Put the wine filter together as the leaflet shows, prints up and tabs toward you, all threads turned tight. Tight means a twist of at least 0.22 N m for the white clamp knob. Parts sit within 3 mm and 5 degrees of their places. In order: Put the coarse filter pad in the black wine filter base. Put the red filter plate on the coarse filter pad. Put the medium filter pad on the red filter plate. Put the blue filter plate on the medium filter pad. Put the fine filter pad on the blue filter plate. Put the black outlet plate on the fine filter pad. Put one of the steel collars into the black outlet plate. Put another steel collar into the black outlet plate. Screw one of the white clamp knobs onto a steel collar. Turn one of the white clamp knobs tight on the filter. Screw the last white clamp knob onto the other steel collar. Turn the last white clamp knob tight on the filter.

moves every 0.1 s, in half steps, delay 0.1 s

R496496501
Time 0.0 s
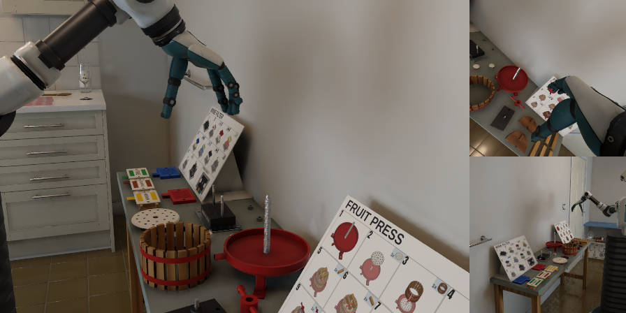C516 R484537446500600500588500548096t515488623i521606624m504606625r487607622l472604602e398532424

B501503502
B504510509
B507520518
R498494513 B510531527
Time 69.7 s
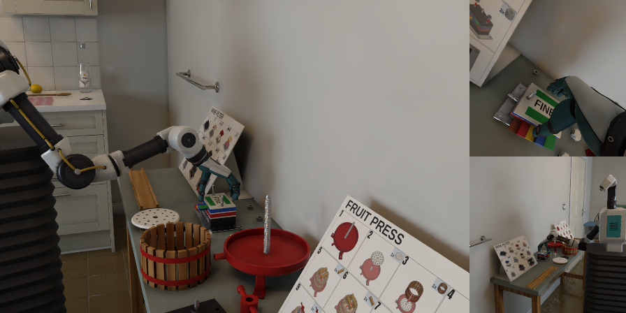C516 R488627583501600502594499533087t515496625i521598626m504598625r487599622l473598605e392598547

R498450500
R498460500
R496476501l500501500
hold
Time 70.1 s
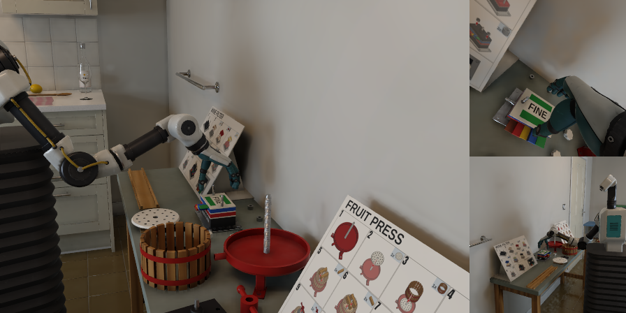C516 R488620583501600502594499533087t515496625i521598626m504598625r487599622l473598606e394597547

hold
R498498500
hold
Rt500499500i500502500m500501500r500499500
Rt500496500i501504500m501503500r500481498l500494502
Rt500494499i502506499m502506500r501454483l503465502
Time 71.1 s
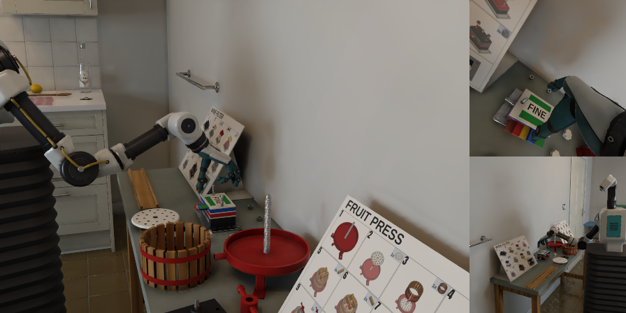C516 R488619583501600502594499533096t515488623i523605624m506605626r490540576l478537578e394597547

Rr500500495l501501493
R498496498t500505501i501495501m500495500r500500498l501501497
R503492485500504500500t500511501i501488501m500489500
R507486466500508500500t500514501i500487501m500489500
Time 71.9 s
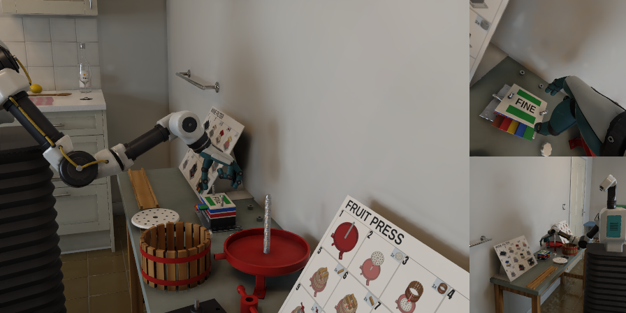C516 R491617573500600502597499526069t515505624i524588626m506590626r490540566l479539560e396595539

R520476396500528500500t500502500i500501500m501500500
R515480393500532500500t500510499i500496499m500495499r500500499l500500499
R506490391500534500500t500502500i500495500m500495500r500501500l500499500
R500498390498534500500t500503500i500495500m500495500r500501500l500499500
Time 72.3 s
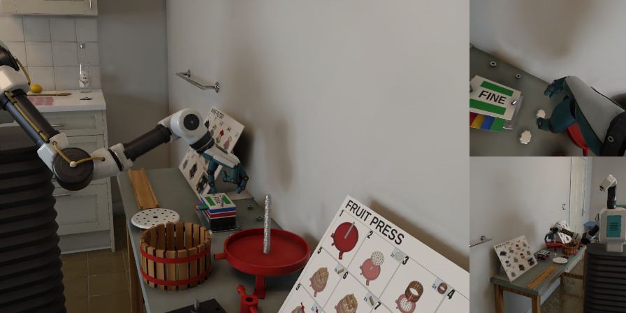C516 R496612552501600502600499507052t515515624i524582626m506582625r490540566l479539560e398590524

R496504389498536500500t500501500i500499500m500499500r500500501
R494504389498536500500t501515497i499493499m500493498r500500498l500501498
R492506389500538500500t500499500i500499500m500499500r500499500l500501500
R492504389500538500500t500506499i500494499m500495499r500500499l500501499
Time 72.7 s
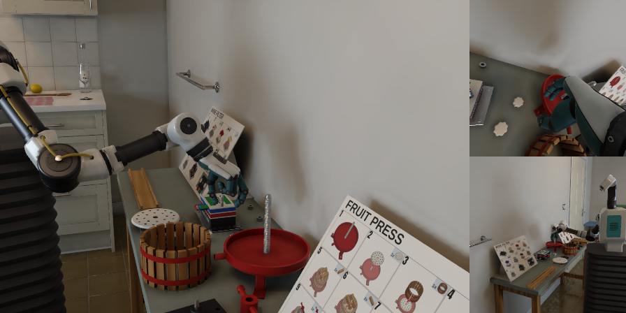C516 R496614527501600501598499479034t516525623i523574625m506574624r490540565l479539559e395581504

R492506389500538500500t499492501i500502500m500502501r500500501l500500501
R494504389498538500500i500502500
R494506389498538500500
R492508389498536500500
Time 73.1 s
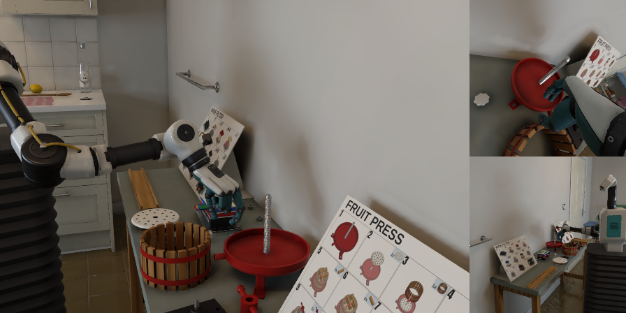C516 R495616504501600500589499454040t515520624i523575625m506575625r490540566l478539559e393573493

R484514393500534500500
R480518392500534500500
R473524395500534500500
R470528400498532500500
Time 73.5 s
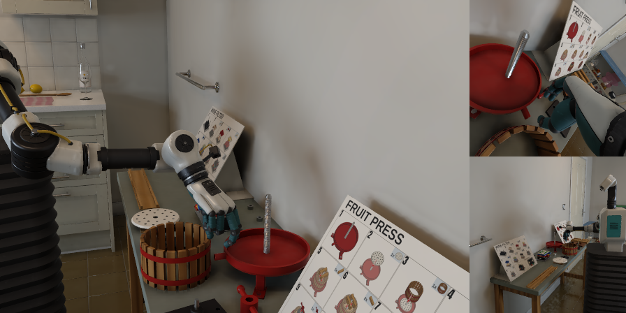C516 R493619485501600500577500436041t515519624i524575625m506575625r490540566l478539560e392567488

R466532401498530500500
R466532405500526500500
R471528416500522500500
R476526431498518500500
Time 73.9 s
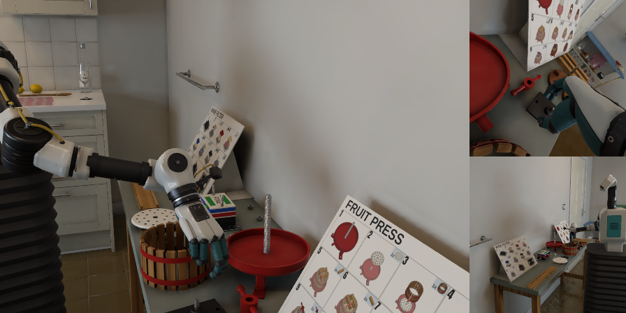C516 R487626464501600500562500421041t515519624i524575625m506575625r490540566l478539560e390563484

R480528453498512500500
R486526472
R492514489500502500500
R496502499
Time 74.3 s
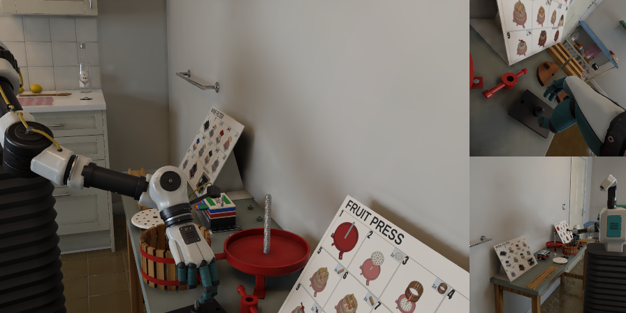C516 R484632453500600500555500416042t515519624i524575625m506575625r490540566l478539560e390567486

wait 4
R496494501
hold
hold
R495494503
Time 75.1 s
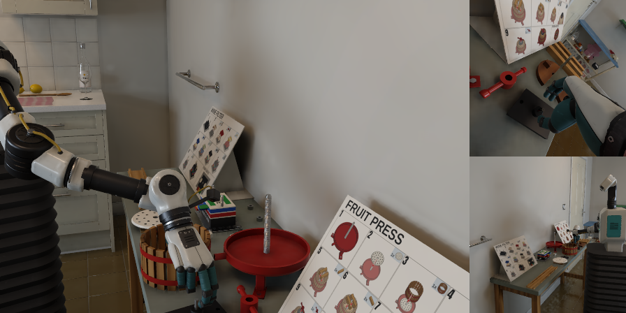C516 R483633453500600500554500416042t515519624i524575625m506575625r490540566l478539560e390567487

hold
hold
R496502503
R495512503
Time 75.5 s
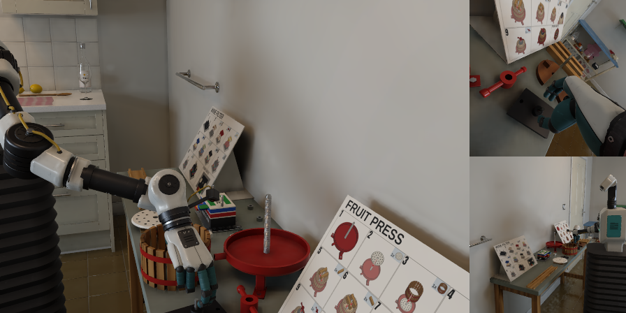C516 R483633453500600500554500416042t515519624i524575625m506575625r490540566l478539560e389567486

R491522506
R491526504498502500500
R492526502
R496524503
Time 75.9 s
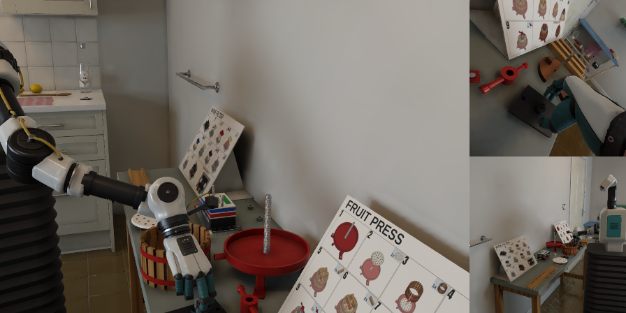C516 R482638453500600500553500415042t515519624i524575625m506575625r490540566l478539560e389570488

R496518503
R496514503
R496506503
R496500503
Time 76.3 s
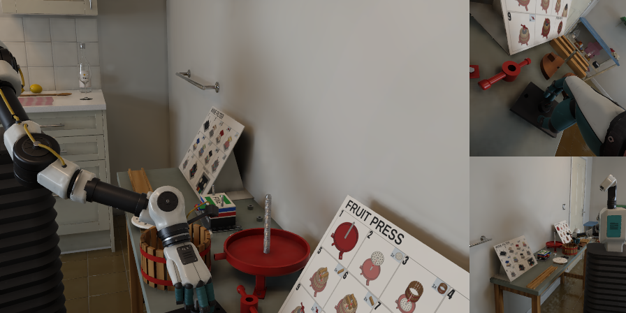C516 R482643453500600500553500415041t515519624i524575625m506575625r490540566l478539560e391575493

hold
hold
Rt500512500i500489500m500488500
hold
Rt500511500i500488500m500488500
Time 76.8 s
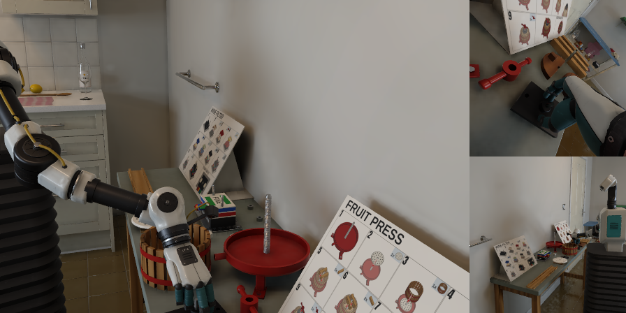C516 R482643453500600500553500415031t515524624i524570625m506570626r490540566l478539560e391575493

Rt500508500i500495500
Rt500497500m500500499
Rt501512496i499494498m500493497r500500499l501500499
Rt503525490i498487495m499487494r500500497l501500497
Rt505536484i497483493m499482492
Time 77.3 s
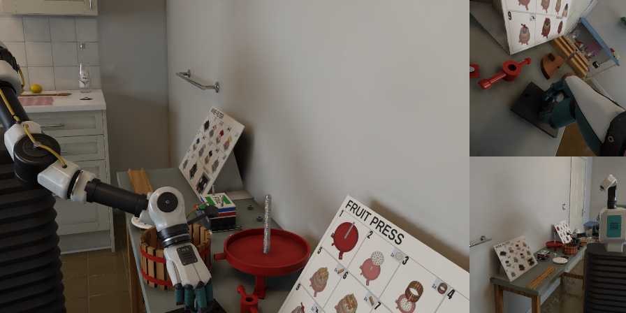C516 R482643453500600500553500415020t515528624i524564626m506564625r490540566l479539559e391575493

Rm499484492r500500497
Ri497482493m500483492r500500497l501500498
Rl501500498
Rr500500497l500500498
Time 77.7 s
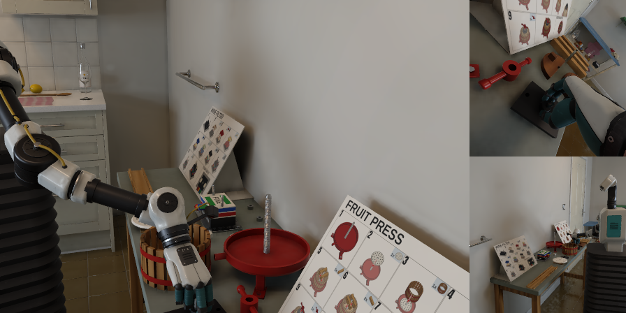C516 R482643453500600500553500415017t515531624i523563625m505562625r490540562l479539556e391575493

Rt504534484r500500497l500500498
R496492503t503533485l500500498
R496482503t503533486i498483494m499484493r500501497l500501498
R498468500
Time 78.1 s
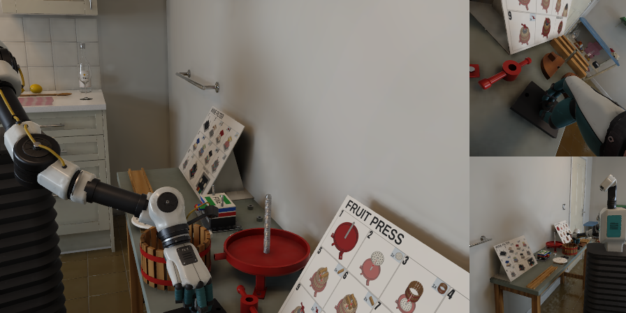C516 R482642453500600500553500415017t515531624i523563625m506562625r491540558l479540553e390574492

R498448502t503531487l500501499
R500432508t503530487r499501499l500501499
R506422529500494500500t503529488i498483494m501485493
R513420553500490500500i498484494r499501499l500501499
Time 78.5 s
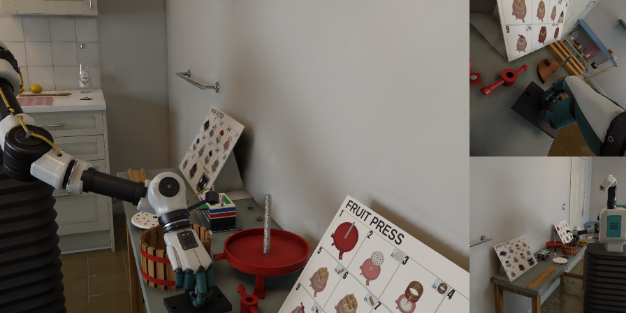C516 R483631455500600499554499416017t515531624i524563625m505562625r490541557l478541552e389565484

R517430576500484500500t503528488m500485493r500502499
R525440591500478502500
R528448600502470502500t502527489i497485495m499485493
R529450602502468500500
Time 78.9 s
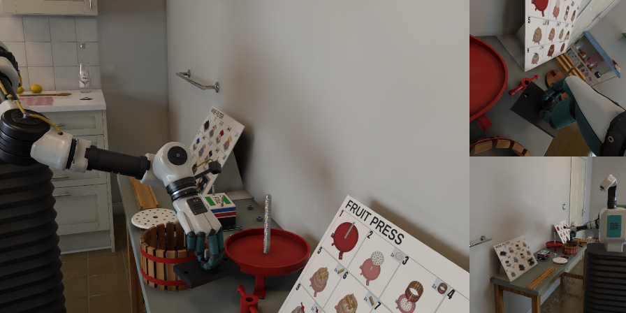C516 R487620470500600499564500423017t515531624i524563625m506562625r490543556l478542551e390558482

R526452599500466500500i497486495m499486494
R525454601500464500500t503526490
R519458604500462500500
R510466608502460500500
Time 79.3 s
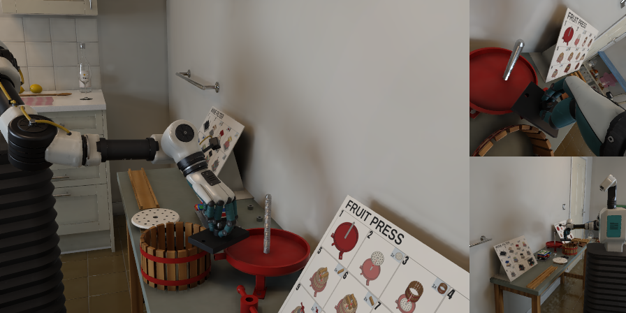C516 R493611490500600499581500441017t515531624i524563625m505562625r490543556l478542551e392562486

R498478609502460500500
R488486613500460500500
R482492612500460500500
R480492612500458500500
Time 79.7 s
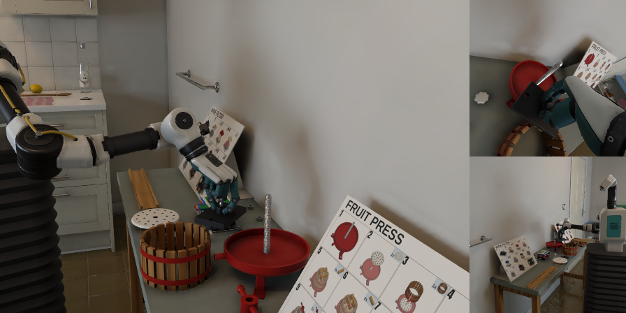C516 R493608512500600499594500465017t515531624i523563625m505562625r490543556l478542551e394569491

R478494611502458500500
R480494612502460500500
R480494612500462500500
R480494612500462500500
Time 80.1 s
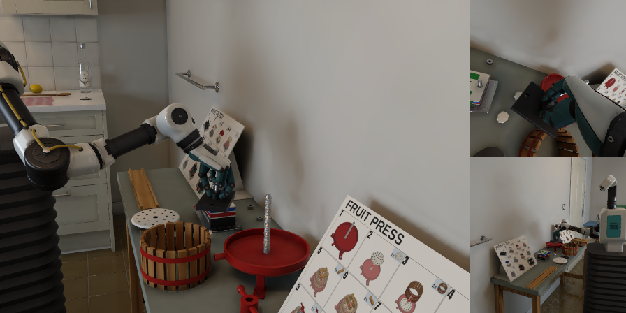C516 R489607537500600500600500497017t515531624i523563625m505562625r490543556l478542551e394582503

R480494612500462500500
R482496612502464500500
R488500611502468500500
R497508605500472500500
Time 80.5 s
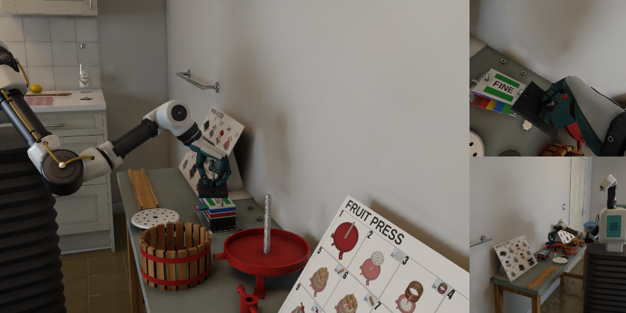C516 R486607557500600500598500519017t515531624i523563625m505562625r490543556l478542551e395589517

R508516592500476500500
R515522574500480500500
R515524552500486500500t502527490i498485495
R509520535500492500500
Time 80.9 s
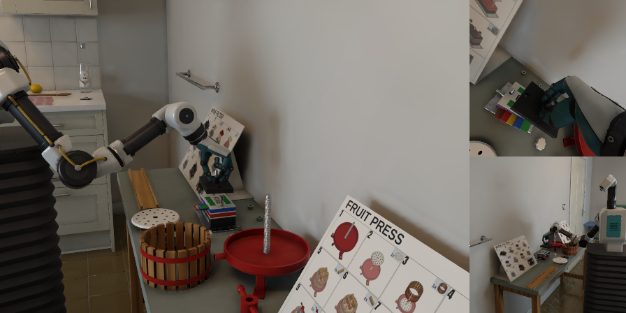C516 R488612575500600500594500535017t515531624i523563625m505562625r490543556l478542551e397594539

R504512518502496500500
hold
hold
R496494501t502526490i498486495
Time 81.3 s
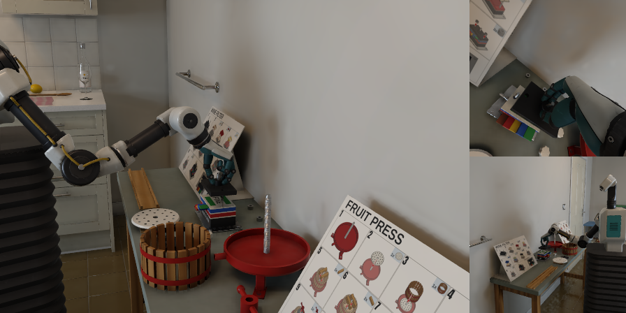C516 R489614577500600500593500537017t514530624i524563625m505562625r490543556l478542551e397594541

hold
R496498511
R495500526500502498500
R496502529
R496502519
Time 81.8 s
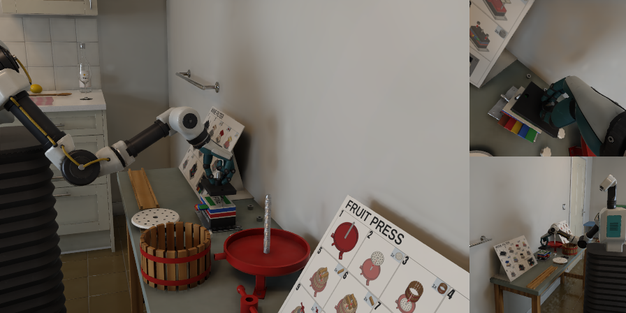C516 R489615580500600500593500537017t514531624i524562625m505562625r490543556l478542551e397595544

R497502505t503525491m501487494
R498502498
R498502498
R498502500i497487495m499488494
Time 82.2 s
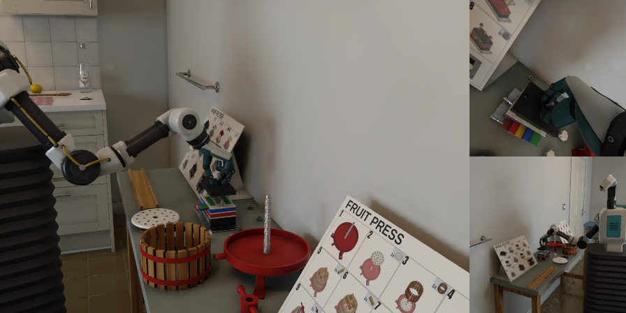C516 R489616582501600500593499536017t514530624i525562625m507562625r490543556l478542551e396596546

R496502503
R496504501t503525491m499488495
R496502501
R498500500t503526490m500487494
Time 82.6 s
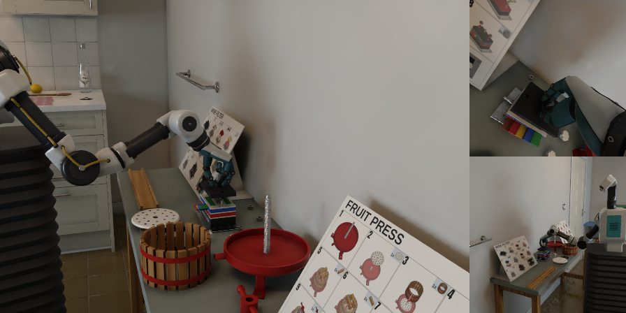C516 R489618582501600500593499536017t514530624i524562625m506562625r490543556l478542551e395596546

R498496500
hold
hold
R496506501
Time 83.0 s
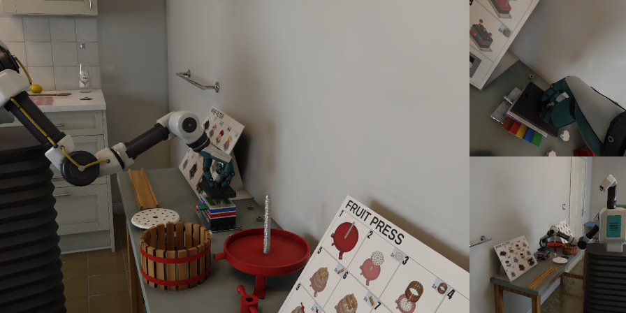C516 R489618582501600500593499536017t514530624i524562625m507562625r490543556l478542551e395596546

R496518503498502500500t504527490i497486495
R496526503
R496524503
R496518501
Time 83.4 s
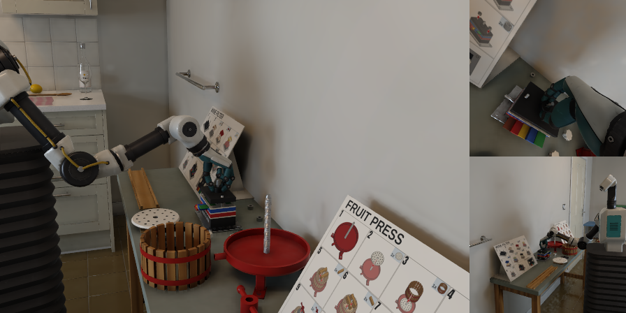C516 R489623582500600499594500535017t514530624i524562625m507562625r490543556l478542551e394597547

R496514501
hold
R498516500500500502500
hold
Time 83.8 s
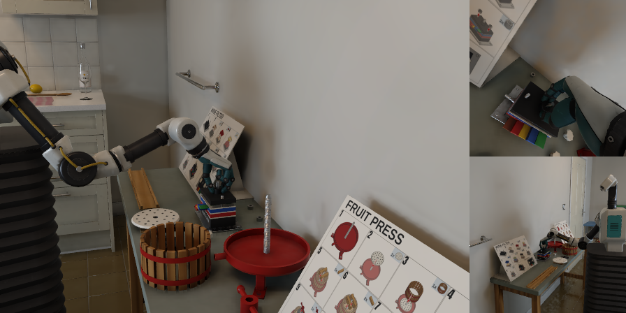C516 R489623582501600500594499535017t514530624i524562625m507562625r490543556l478542551e394597547

Rt505528489
hold
R496512501
R496504501t505529488m498486494
R496498501
R496494501
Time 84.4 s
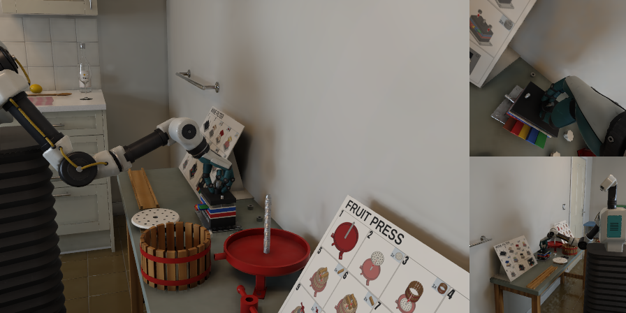C516 R489623582501600500593499535017t514530624i523562625m506562625r490543556l478542551e394597547

R496490499500502500500i498485494
hold
hold
R498496500500502500500
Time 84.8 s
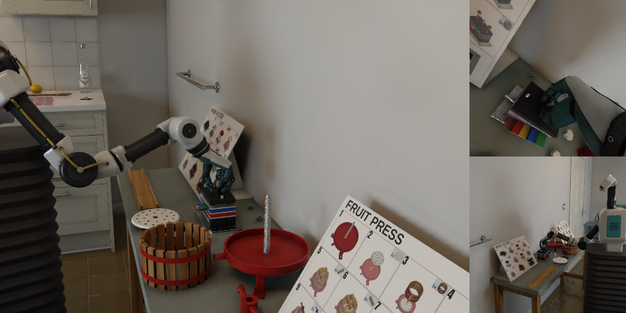C516 R489622582500600500594500535017t514531624i524562625m505562625r490543556l478542551e394597546

R498500500
R498502500
R496504501
R498506500
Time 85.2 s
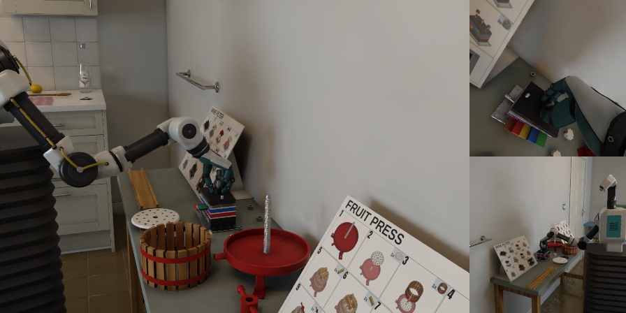C516 R489623582500600500594500534016t514531624i524562625m505562625r490543556l478542551e394597547

R498508500
R498506500
R496506501
Rt505530488i497484494
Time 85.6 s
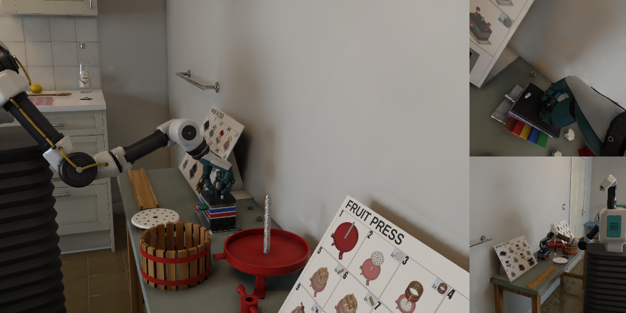C516 R489624582501600500594499534017t515530624i524562625m505562625r490543556l478542551e393597547

R498500500
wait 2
Rt502515495i498492497m501493497
Rt500499500i500499500m500499500
Rt500498500i500502500m500502500
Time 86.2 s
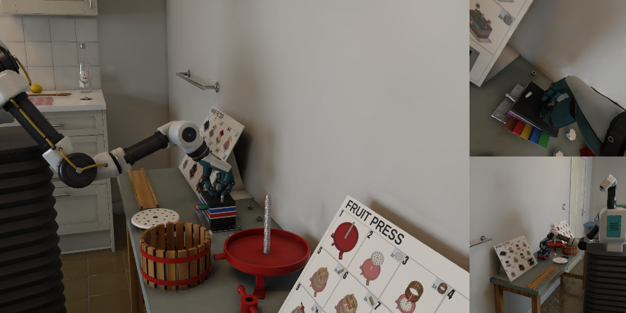C516 R489625582500600500594500534017t514530624i524562625m505562625r490543556l478542551e393598547

Rt500496500i500504500m499504500
Rt500493500i500508500m500508500r500499502l500499501
Rt501493500i499508500m501508500r500497503l501497503
Rt501496500i499505500m501505500r500499505l501498505
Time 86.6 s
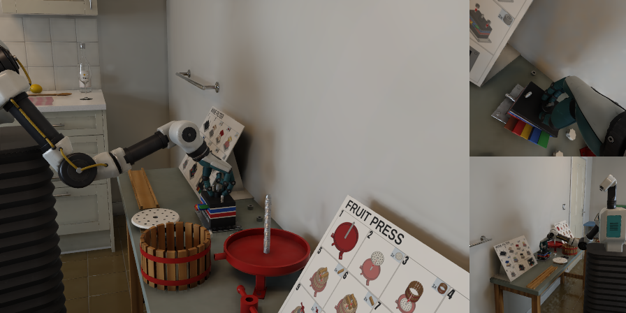C516 R489625582500600500594500534026t514526624i524567625m505566625r490543556l478542551e393598547

Rr500499503l500499503
R498490500r500501505l500500502
R498478498r500499505l500500502
R500464490r500499505
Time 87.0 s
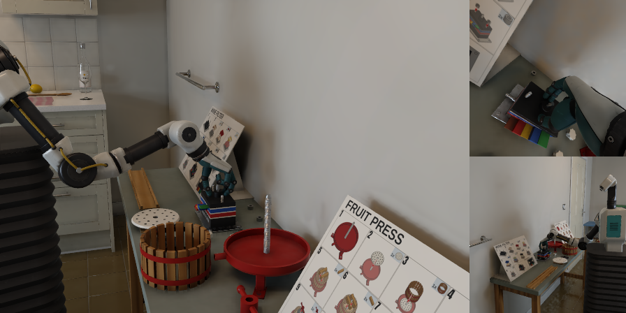C516 R488625582500600500594500534035t515522624i523572625m506571625r490541561l478539555e393597547

R502454477500504500500
R505454454500512500500l500500502
R509462433500522500500
R512470418500528500500
